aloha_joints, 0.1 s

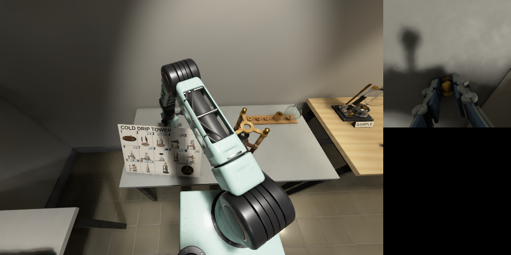R joints -25 71 0 79 1 30 75, 537 239 747, 0 0 -100, -77 -64 -1, 21. Torso joints 449. Base. Camera -8 132 1575, 58 -2 -82, -4 -100 0
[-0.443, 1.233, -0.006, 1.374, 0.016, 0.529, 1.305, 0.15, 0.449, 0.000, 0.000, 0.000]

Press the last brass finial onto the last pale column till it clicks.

[-0.444, 1.231, -0.006, 1.376, 0.016, 0.529, 1.305, 0.07, 0.449, 0.000, 0.000, 0.000]
